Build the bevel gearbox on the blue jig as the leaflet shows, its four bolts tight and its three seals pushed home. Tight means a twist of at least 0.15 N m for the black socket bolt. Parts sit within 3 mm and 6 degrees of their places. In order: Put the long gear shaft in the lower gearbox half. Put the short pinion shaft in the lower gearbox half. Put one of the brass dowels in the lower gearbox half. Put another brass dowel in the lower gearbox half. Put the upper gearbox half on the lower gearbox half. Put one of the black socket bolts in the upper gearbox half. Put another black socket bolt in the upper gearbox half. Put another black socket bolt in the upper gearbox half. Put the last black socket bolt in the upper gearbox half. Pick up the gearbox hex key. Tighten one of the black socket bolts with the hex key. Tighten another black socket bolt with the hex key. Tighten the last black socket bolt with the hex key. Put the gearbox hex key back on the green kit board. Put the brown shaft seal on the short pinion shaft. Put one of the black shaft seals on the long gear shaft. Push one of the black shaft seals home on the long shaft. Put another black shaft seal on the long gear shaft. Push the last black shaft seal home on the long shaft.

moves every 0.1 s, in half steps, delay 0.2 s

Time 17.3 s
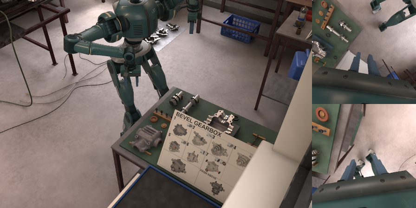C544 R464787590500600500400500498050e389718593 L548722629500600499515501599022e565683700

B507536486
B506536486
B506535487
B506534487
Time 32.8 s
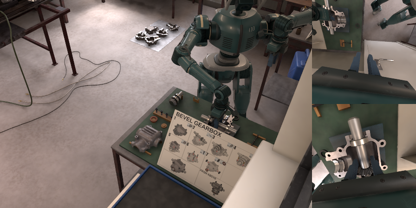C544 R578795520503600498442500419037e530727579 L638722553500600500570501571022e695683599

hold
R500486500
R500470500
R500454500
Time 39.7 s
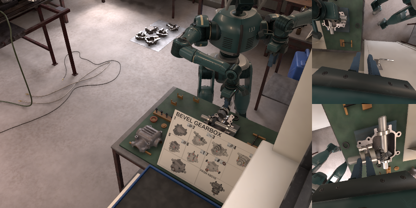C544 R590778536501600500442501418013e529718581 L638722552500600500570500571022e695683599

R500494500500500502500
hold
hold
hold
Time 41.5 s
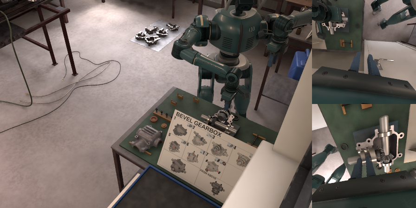C544 R590782536499600499442499418013e530719580 L638722552500600500570500571022e695683599

R500504500
R500504500
R500506502
R500506502
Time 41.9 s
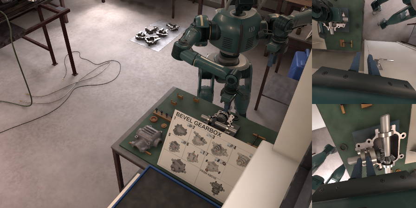C544 R590784536499600499442499418013e530720580 L638722552500600500570500571022e695683599

R500504500
R500504500e502500498
R502506500e504496499
R502506502
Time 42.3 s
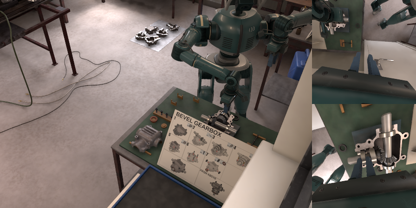C544 R590787536499600499442499418013e530721580 L638722552500600500570500571022e695683599

R500506500
R500504502
R500502502
R500504502
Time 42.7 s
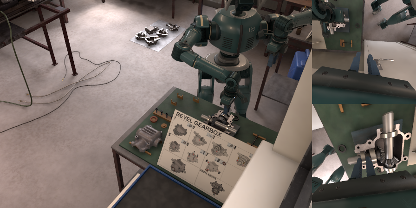C544 R590789536499600499442498418013e530722579 L638722552500600500570500571022e695683599

hold
R500496500
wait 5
R500500502500500500510
R500500502500500500504
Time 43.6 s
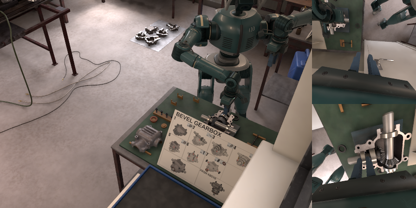C544 R590789536499600499442498418013e530722579 L638722552500600500570501571022e695683599

hold
hold
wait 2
R500488500
R500476500
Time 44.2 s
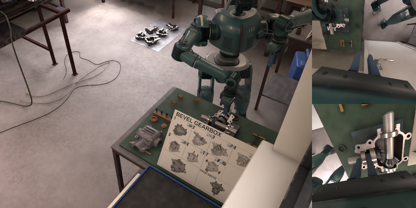C544 R590789536499600499442498418017e530722579 L638722553500600500570501571022e695683599

R500466500
R492462500500500500503
R455470501
R414484501
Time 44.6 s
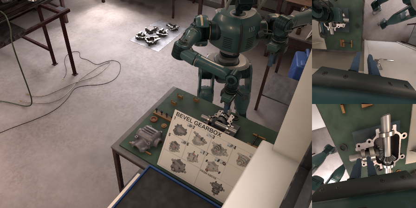C544 R590784536499600498442498418018e530720580 L638722553500600500570501571022e695683599

R389494503
R387498502
R389500503502500498500
R391502503e440504547
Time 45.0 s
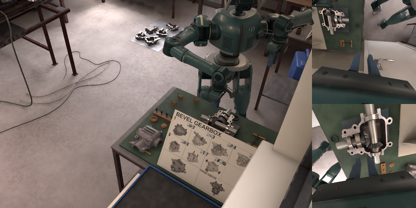C544 R572780536500600498442498418020e519719586 L637722553500600500570501571022e695683599

R391512503
R395524504
R408548502
R424572501
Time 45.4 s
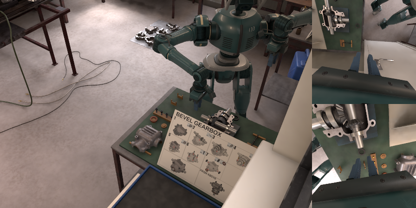C544 R549782537500600499442500418020e505721596 L638722553500600500570501571022e695683599

R451594501
R473596501
R488564500500502500500
R496522499
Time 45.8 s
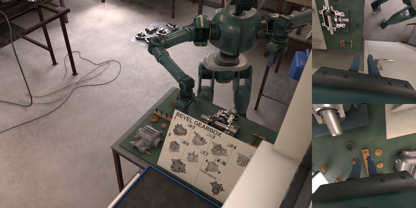C544 R535798537500600499442500418020e499727601 L638722553500600500570501571022e695683599

hold
hold
hold
hold
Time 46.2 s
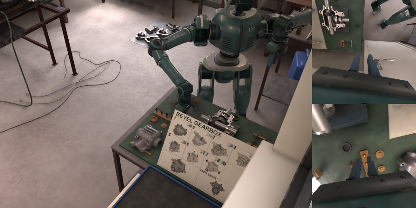C544 R534803537500600499442500419020e499731601 L638722553500600500570501571022e695683599

R500500498
hold
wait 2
R500526500
R498548500e505514493
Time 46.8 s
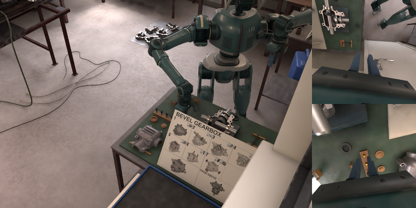C544 R534803537500600499442500419020e499731601 L638722553500600500570501571022e695683599

R498552502e505514493
R500536500500498498500e505510493
R500520500
R500506500500500500500
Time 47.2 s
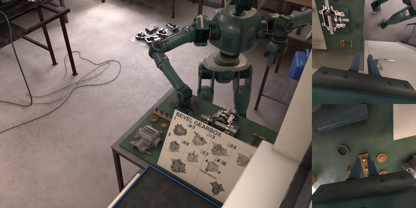C544 R534812537500600500442500419020e500733600 L638722553500600500570501571022e695683599

hold
R500500500500500500480
hold
hold
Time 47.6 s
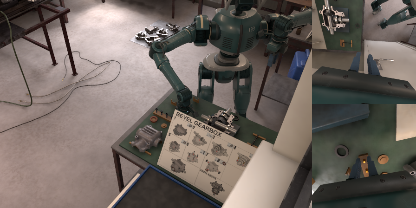C544 R534813537501600500442500418019e500734599 L638722553500600500570501571022e695683599

hold
hold
hold
R500454500
R500408500
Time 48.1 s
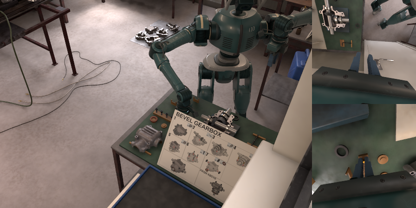C544 R534813537501600500442500418007e500734599 L638722553500600500570501571022e695683599

R500386500
R506390501
R525400499
R547410497
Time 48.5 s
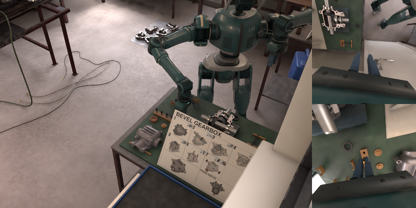C544 R534798537501600499442500418007e498728602 L638722553500600500570501571022e695683599

R576440495e532466472
R597468493
R608488491
R610496491
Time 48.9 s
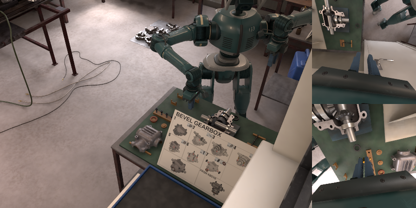C544 R546779536501600500442500418007e502721599 L638722553500600500570501571022e695683599

R610500491
R609502493
R612502491
R612504491e579490460
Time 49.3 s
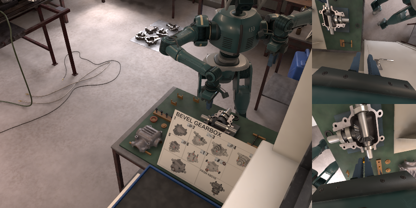C544 R569778534501600500442501418007e514719589 L638722553500600500570500571022e695683599

R607512493e580494465
R597522493498500500500e578506468
R566542495
R533550496
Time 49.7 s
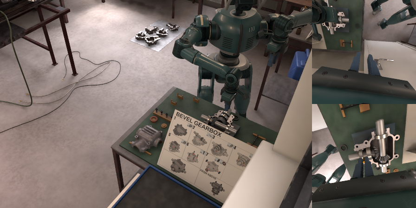C544 R592780533501600500442501419007e531718580 L638722553500600500570501571022e695683599

R509536498
R502514500
hold
hold
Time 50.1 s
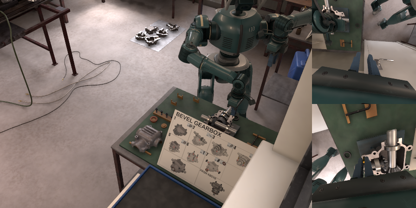C544 R599788532501600500442500419007e539722577 L638722553500600500570500571022e695683599

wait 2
R500502500
R498506500502500500500
R498510500504500503500
R500510500
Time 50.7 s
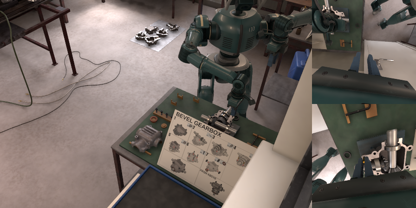C544 R599788532501600500442500418007e539722577 L638722553500600500570501571022e695683599

R500510500
R500510500
R500512500
R500512500
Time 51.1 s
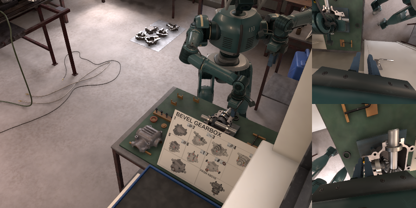C544 R599790532500600501442501419007e540723576 L638722553500600500570501571022e695683599

R500510500
R500510500
R500508500
hold
